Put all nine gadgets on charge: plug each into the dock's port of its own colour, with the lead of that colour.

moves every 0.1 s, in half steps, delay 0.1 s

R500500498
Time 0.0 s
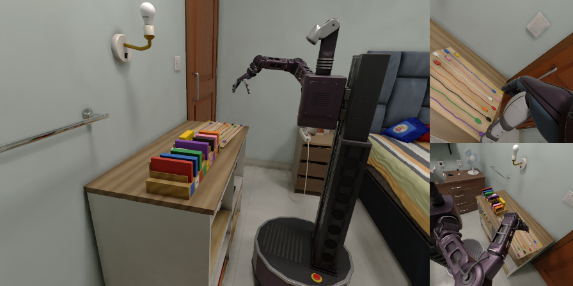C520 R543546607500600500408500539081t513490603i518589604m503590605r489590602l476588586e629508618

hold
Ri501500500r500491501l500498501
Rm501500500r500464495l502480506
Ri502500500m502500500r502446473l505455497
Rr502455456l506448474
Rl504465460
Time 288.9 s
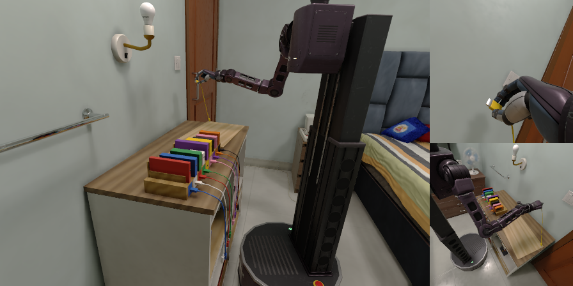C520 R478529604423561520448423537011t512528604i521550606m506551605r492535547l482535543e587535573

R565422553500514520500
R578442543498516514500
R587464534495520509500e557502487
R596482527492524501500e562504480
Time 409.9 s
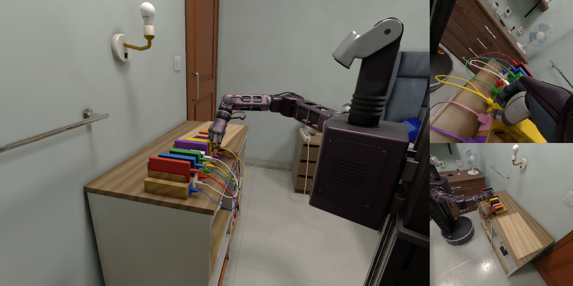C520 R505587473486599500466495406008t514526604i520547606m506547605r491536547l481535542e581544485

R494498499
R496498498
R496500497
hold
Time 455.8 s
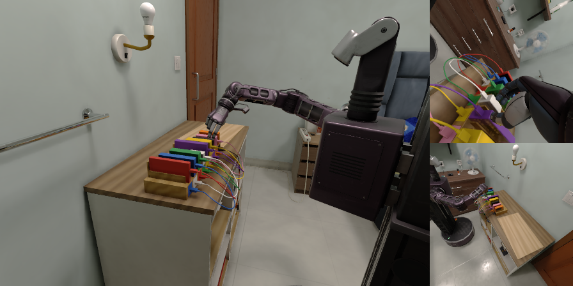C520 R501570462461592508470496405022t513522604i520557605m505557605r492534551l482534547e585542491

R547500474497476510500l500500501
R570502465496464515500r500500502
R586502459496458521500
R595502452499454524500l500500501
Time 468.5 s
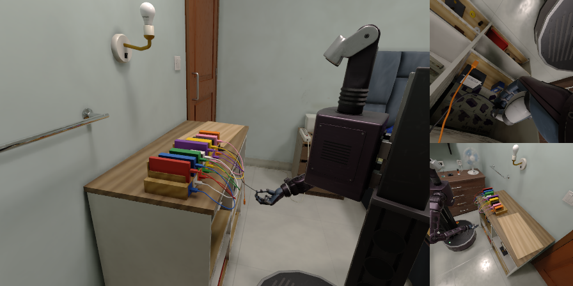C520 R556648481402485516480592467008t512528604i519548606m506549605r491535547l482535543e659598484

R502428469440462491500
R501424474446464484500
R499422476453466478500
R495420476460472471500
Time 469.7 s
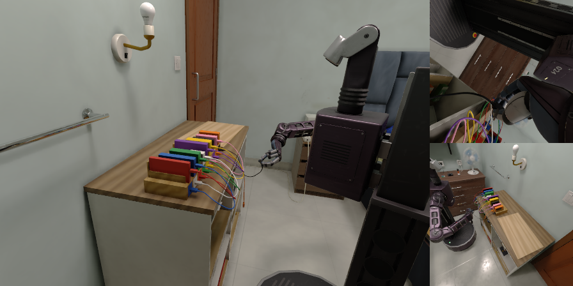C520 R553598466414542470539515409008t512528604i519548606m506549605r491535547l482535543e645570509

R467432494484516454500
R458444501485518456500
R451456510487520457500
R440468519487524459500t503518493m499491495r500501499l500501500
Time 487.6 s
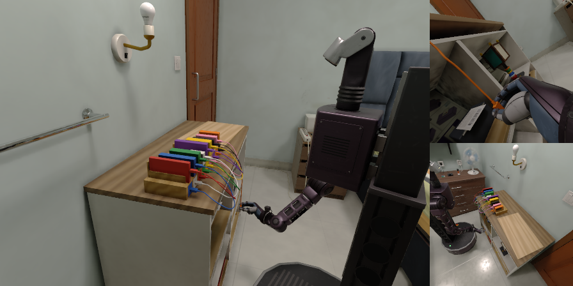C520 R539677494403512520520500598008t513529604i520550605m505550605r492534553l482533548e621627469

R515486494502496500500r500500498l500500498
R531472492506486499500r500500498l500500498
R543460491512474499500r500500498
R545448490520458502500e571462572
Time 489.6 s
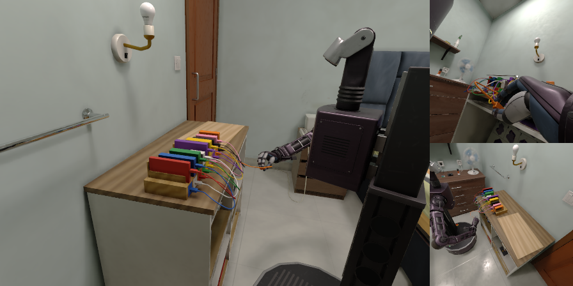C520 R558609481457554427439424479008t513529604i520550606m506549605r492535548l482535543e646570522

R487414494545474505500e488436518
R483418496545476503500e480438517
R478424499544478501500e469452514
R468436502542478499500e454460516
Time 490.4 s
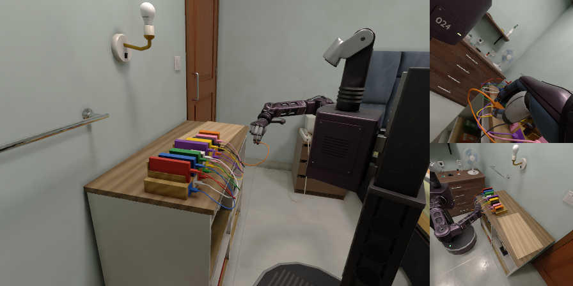C520 R548583484476589462457455422008t513529604i520550606m506549605r492535548l482535543e631551528

R426500523538482495500
R428504523534484496500
R436502520530488494500
R453502514522492495500
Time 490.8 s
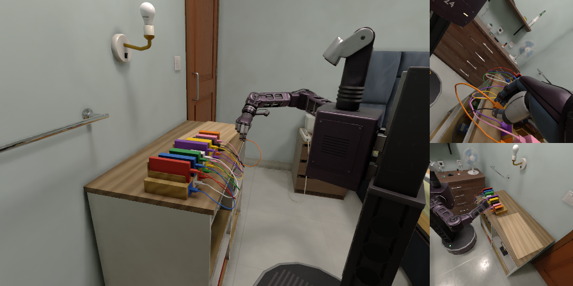C520 R533583490483597484467479408008t513529604i520550606m506549605r492535548l482535543e610544527

R473500507514494498500
R488500501
hold
R500500498502500500500
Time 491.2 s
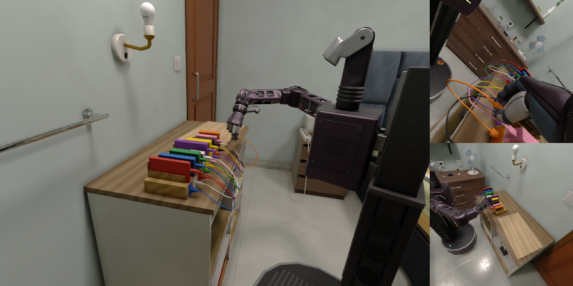C520 R525583492486599495471491405008t513529604i520550606m506549605r492535548l482535543e601541525

hold
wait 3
R502498496
hold
hold
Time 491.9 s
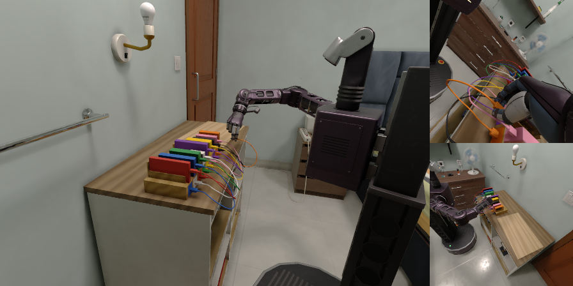C520 R525583492486599495471491405008t513529604i520550606m506549605r492535548l482535543e601541525

hold
R487508528502498500500
R476516555504498500500
R469520562506498499500
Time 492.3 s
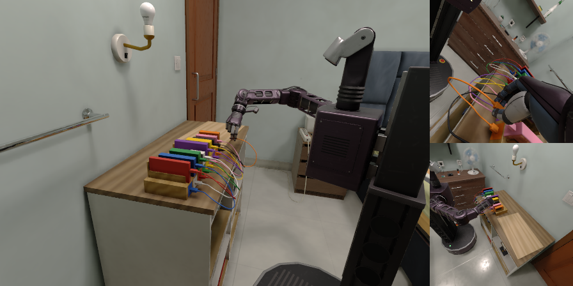C520 R524584497486599496472492404008t513529604i520550606m506549605r492535548l482535543e600541525

R468516554506498501500
R468510536
R468506520
R477502507502500500500
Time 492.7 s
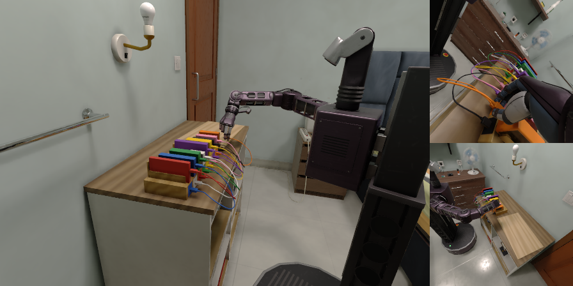C520 R517588507486599498473494404008t513529604i520550606m506549605r492535548l482535543e593544523

R488500501e483486492
R496498498
R498496498
hold
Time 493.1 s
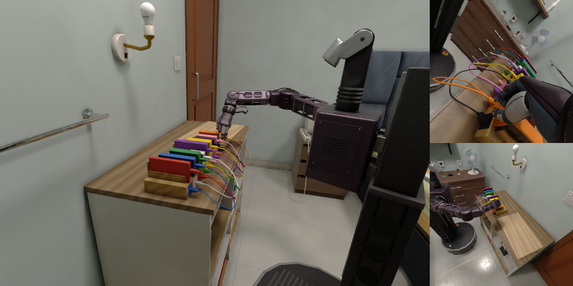C520 R514588508486599499473495404008t513529604i520550606m506549605r492535548l482535543e589543521

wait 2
R498500498
R494500499
R494500499
R494500499
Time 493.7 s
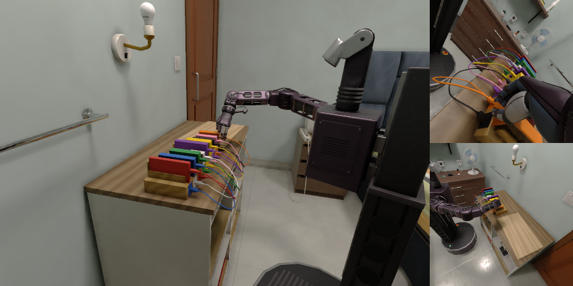C520 R514588508486599499473495404008t513529604i520550606m506549605r492535548l482535543e588543521

R496498498
hold
R498496496
R496494497
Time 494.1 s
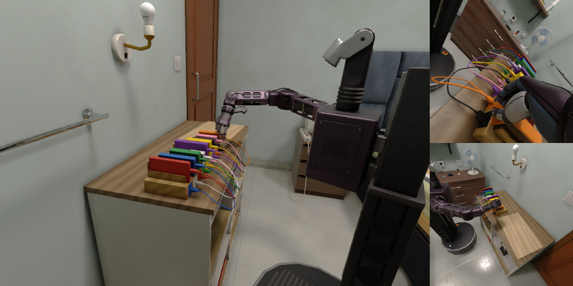C520 R513588508486599499473495404008t514529604i520550606m506549605r492535548l482535543e587543520

R498496498
R498498502
R500500502
R500502502
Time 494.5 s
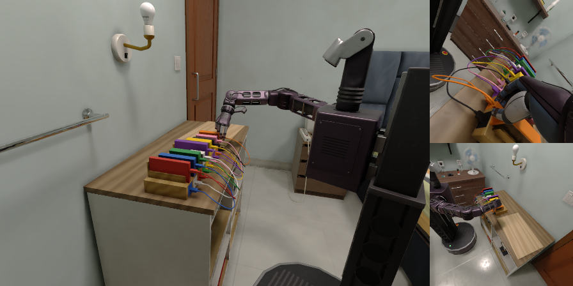C520 R513588508486599499473495404008t514529604i520550606m506549605r492535548l482535543e587543520

R498502500
R498502498
R497502494
R497502494t500516494i498490496r499501499
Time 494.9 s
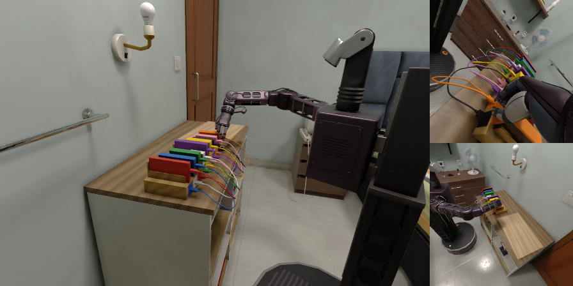C520 R513588509486599499473495404008t514529604i520550606m506549605r492535548l482535543e587543520

R497498494
R497496494
R497496494
R499498494
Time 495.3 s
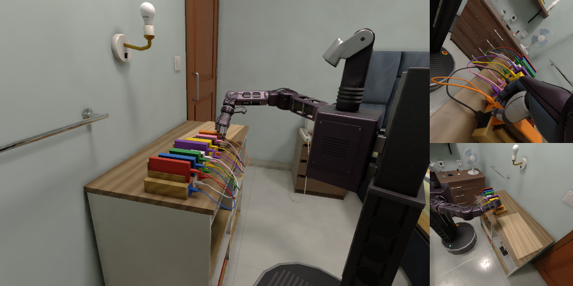C520 R513588508486599499473495404008t514528604i519549605m506548605r491536547l482535543e587543520

hold
Rt499518494m499494498
hold
hold
R498498500
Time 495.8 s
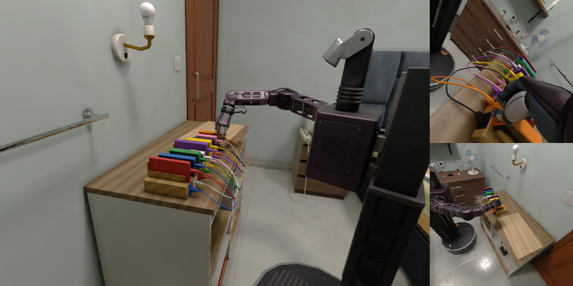C520 R513588508486599499473495404008t514528605i519549605m505548605r491536547l482535543e587543520

R498498502
R498498504
R497498506
R493498507
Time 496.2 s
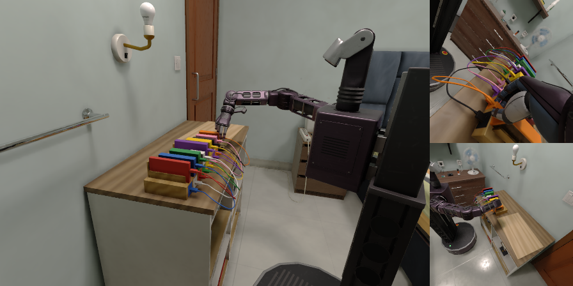C520 R513588508486599499473495404008t514529605i519549605m505549606r491536547l482535543e587543520

R491498505t498517494m500492496
R490500503
R490500503
hold
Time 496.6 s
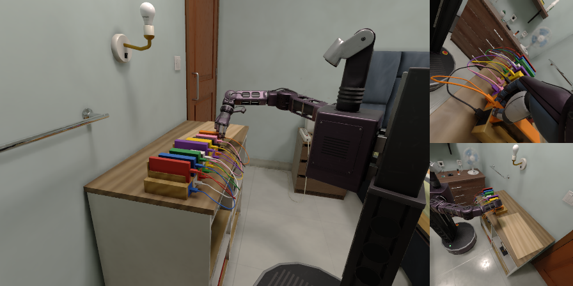C520 R512588509486599499473495404008t513529605i520550605m506550606r491536547l482535543e585543519

hold
hold
R500498500t499508498i500495499m499495498
R504498500t500499500i500499500m500499500
Rt500498500i500502500m500502500
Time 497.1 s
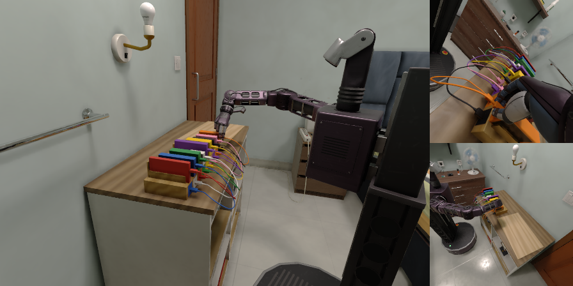C520 R512588509486599499473495404008t513529605i520550605m506550606r491536547l482535543e585543520

R502498498t500496500i500504500m500504500
R502490498t500494499i500506499m500507499r500500501l500500501e502488500
R504476498t500495500r500500503l500499503e506478499
R505456495503500508500i500502500m500503499r500499503e514462502
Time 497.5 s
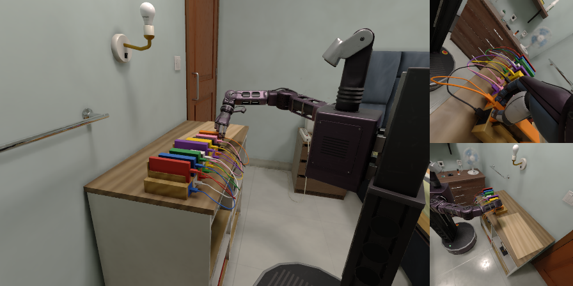C520 R512587510486599499473495404016t513525605i520554606m506554606r491536547l482535543e586542520

R507440495506500515500t500499500m499500500r500498505l501498504
R509430495507500521500r500499503l500500503
R515430494505500524500r500500503
R544446495496500517500m500499500r500500502l500500501
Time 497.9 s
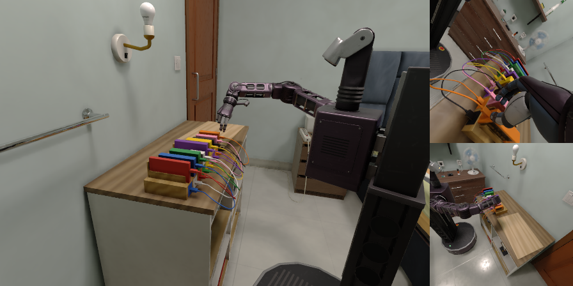C520 R514574509474597503474495404021t513522604i520556606m505557606r491534552l482533548e595533522

R574468493487498508500l500500501
R586476494482498502500
R588478493482498502500r500500501l501500501
R588478493482498502500
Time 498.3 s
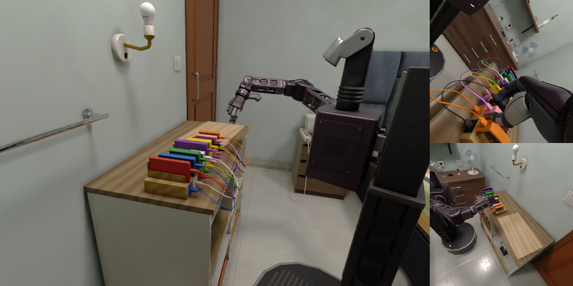C520 R526567508468595496474487404021t513522604i520556606m505556605r491534554l481534549e608533525

R590478493482498500500
R588480493482498500500r500499501l500499501
R582480492484496502500
R552488494490498501500
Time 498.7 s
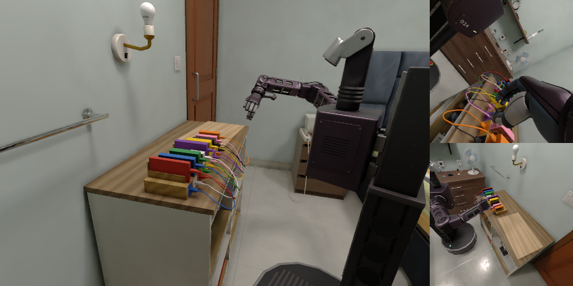C520 R545562507466593483476474406021t513522604i520556606m505556605r491534555l482533550e627537527

R518496496
hold
hold
hold
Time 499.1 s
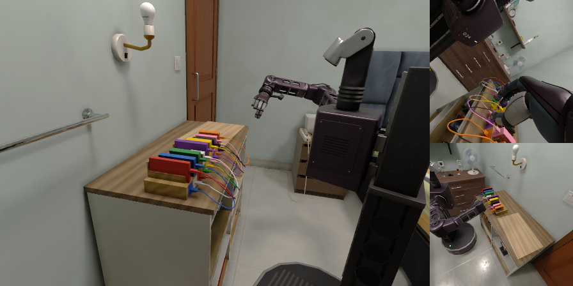C520 R552560506466592479477470408021t513522604i520556606m505556605r491534556l482532550e633538526

hold
hold
hold
hold
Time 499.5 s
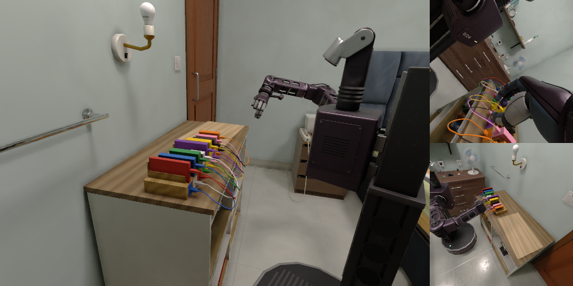C520 R552560506466592479477470408021t513522604i520556606m505556605r491534556l482532550e633538526

hold
hold
hold
hold
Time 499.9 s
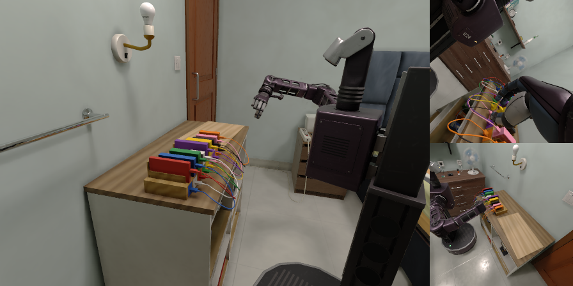C520 R552561506466592479477470408021t513522604i520556606m505556605r491534556l482532550e633538526

done
